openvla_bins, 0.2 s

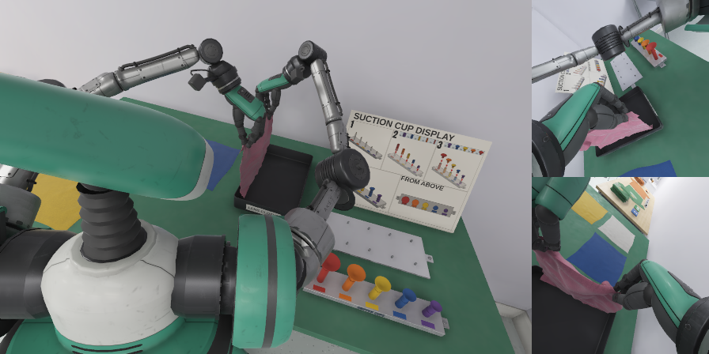R -1 -196 806, -11 74 66, -95 -26 14, 0, tips 15 36 126, 22 51 126, 3 51 126, -13 47 122, -27 49 109. L -49 -94 669, -11 73 67, -95 -27 13, 0, tips 16 -42 125, 23 -54 126, 4 -50 126, -12 -47 122, -28 -49 109. Base. Camera 619, 11 -74 -67

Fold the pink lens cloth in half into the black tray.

126 113 117 128 128 128 0 128 128 128 128 128 128 128 128 128 128 128 128 128 128 128 126 116 119 128 128 128 0 128 128 128 128 128 128 128 128 128 128 128 128 128 128 128 128 128 128
